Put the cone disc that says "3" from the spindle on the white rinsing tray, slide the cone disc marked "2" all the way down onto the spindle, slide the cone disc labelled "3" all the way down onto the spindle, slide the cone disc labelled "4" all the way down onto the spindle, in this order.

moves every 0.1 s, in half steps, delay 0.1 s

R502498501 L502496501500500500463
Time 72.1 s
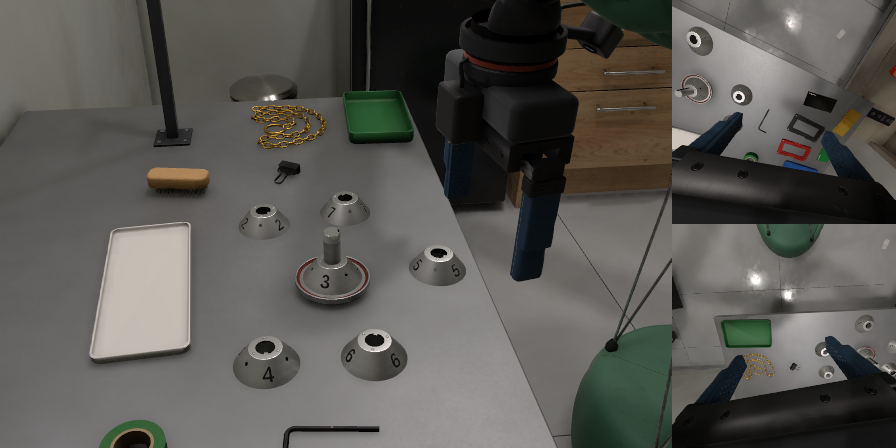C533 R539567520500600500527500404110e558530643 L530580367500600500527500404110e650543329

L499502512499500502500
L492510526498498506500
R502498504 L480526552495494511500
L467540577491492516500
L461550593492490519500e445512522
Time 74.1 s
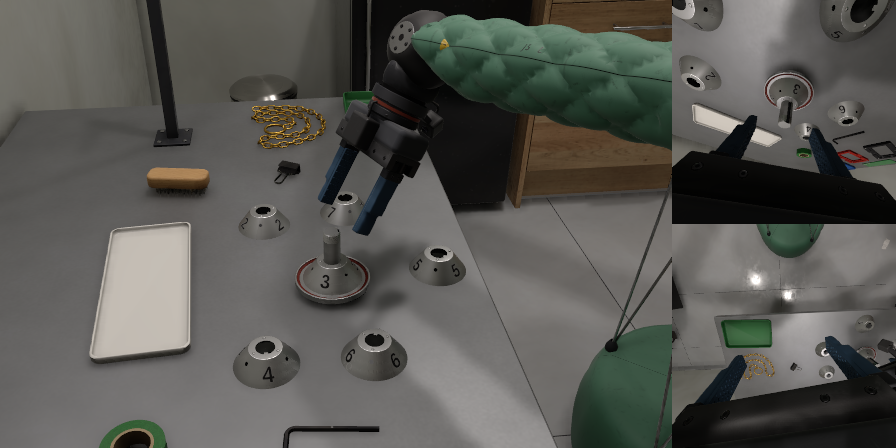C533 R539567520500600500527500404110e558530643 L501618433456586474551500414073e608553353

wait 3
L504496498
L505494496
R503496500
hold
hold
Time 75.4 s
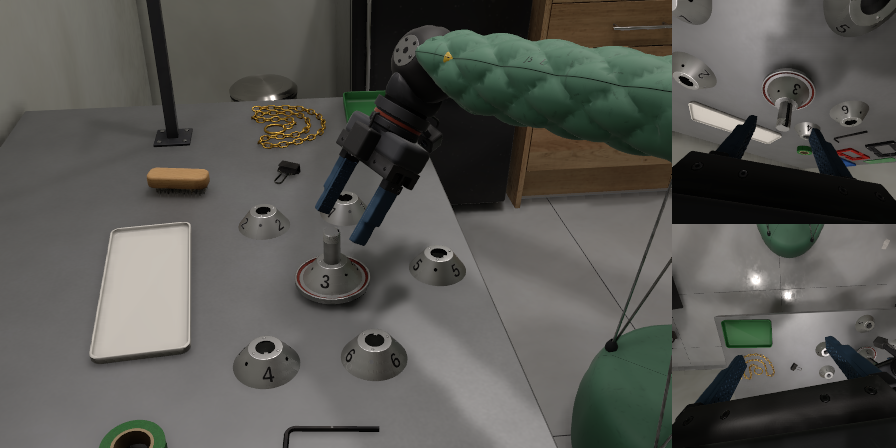C533 R539567520500600500527500404110e558530643 L499625431445577467551500414073e608556353

L487554491487500522500e485536511
L495544494495500511500e490532507
L500528497
R504498498 L503522500
hold
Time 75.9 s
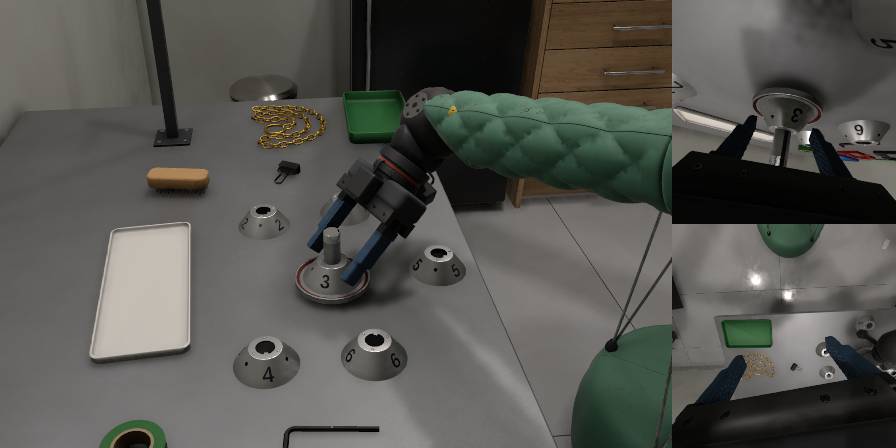C533 R539567520500600500527500404110e558530643 L497635430440571464551500414073e606562354

hold
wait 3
L501500498
L503504500
L503510500
L503514500
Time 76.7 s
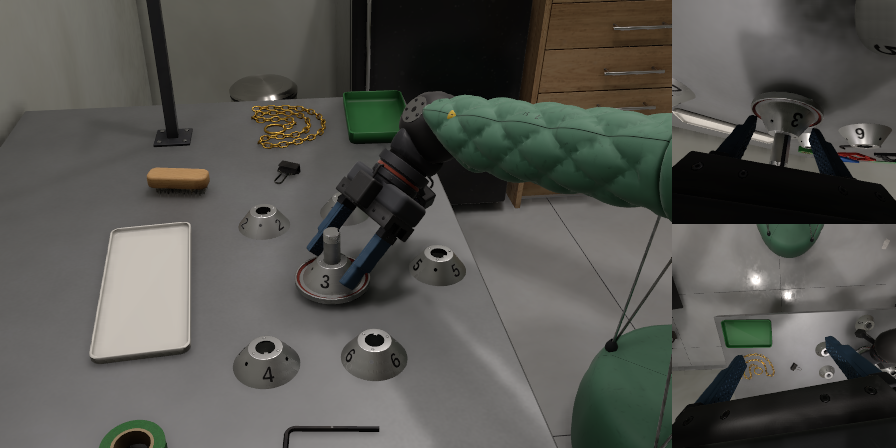C533 R539567520500600500527500404110e558530643 L497636430440571464551500414073e606563354

L501516498
L503516500
L502516497
hold
hold
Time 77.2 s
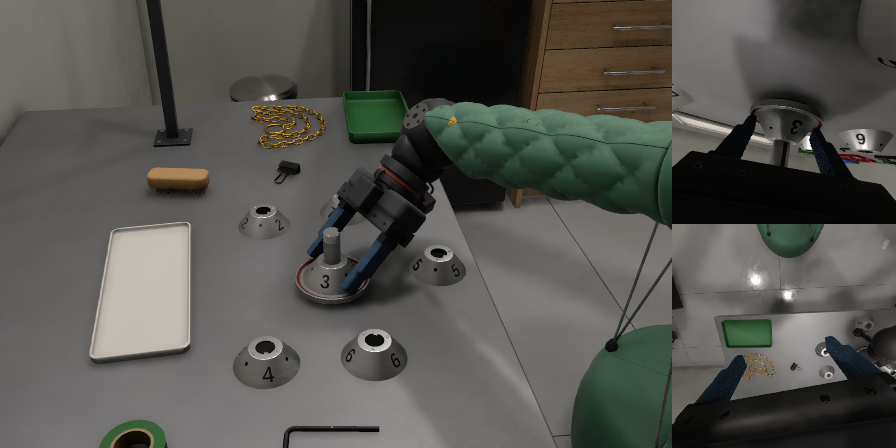C533 R539567520500600500527500404110e558530643 L497637430439570463551500414074e606564354

L502518497
L502520497501500498495
L502522497
hold
hold
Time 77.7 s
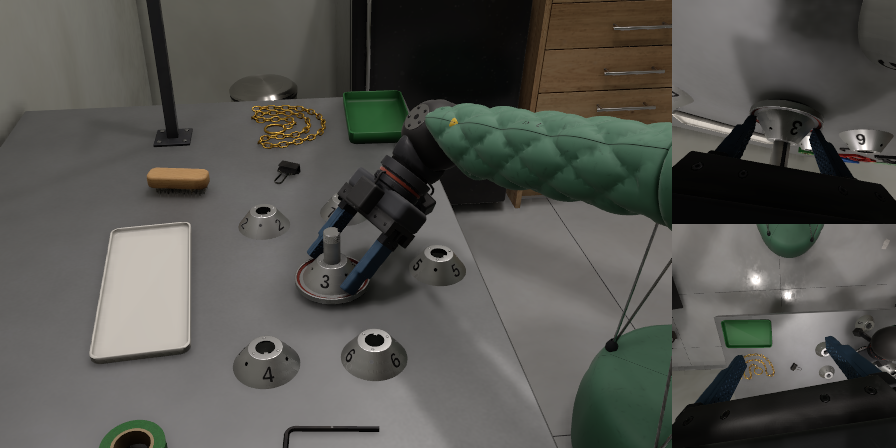C533 R539567520500600500527500404110e558530643 L497637430438569463551500414074e606565355

hold
L502520497
L502516497e493504507
L502508497
L502496497
L502484497
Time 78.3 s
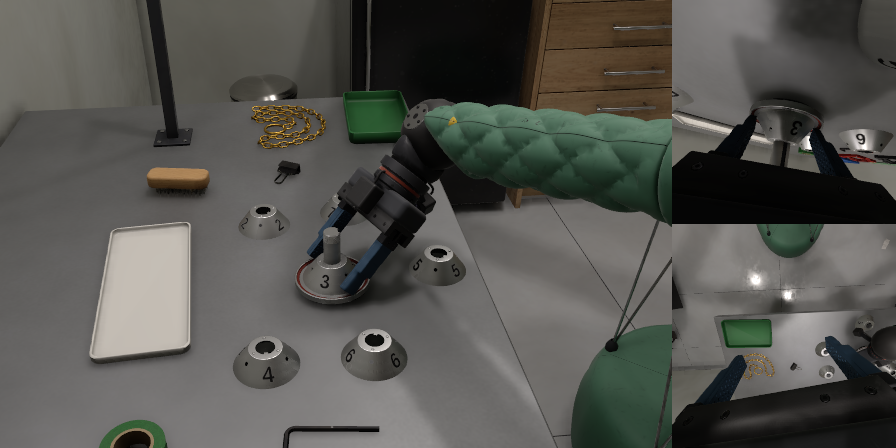C533 R539567520500600500527500404110e558530643 L497637430439570464551500414074e606563354

L503470500
L504464501
L504468501
hold
L501494498
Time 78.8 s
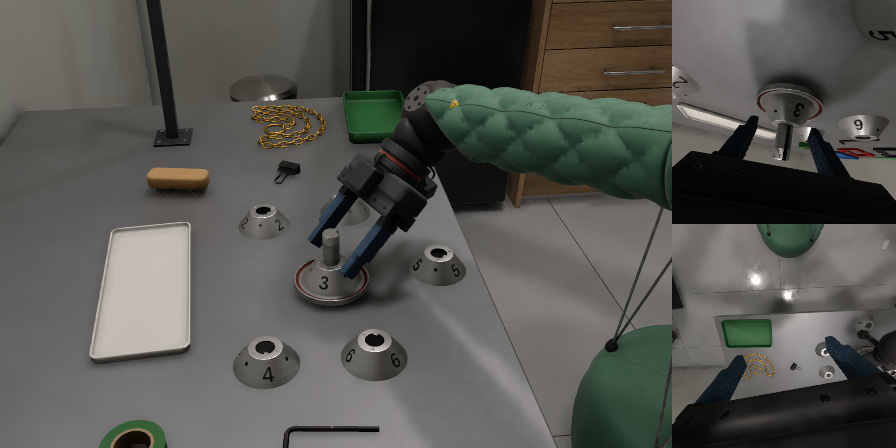C533 R539567520500600500527500404110e558530643 L497631430439571464551500414069e607561354

hold
L501500498500500500503
L502508497
L502516497
L501518496
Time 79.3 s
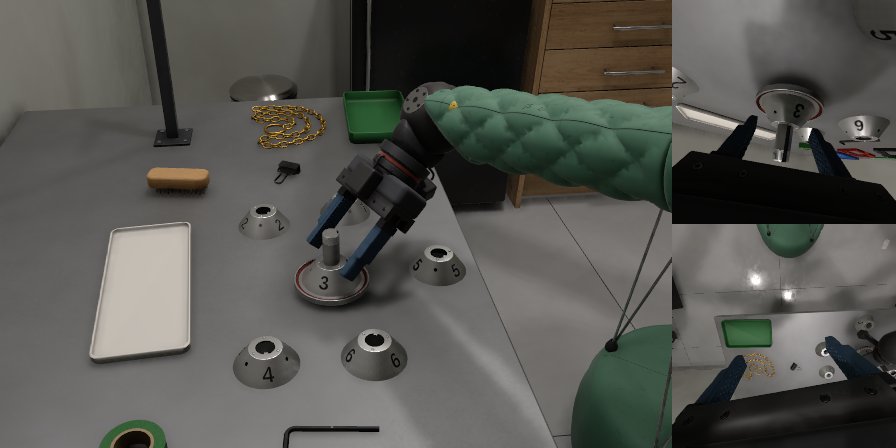C533 R539567520500600500527500404110e558530643 L497633430439571464551500414072e607562354

L501512498
L503506500
hold
hold
L501500498
L501504498
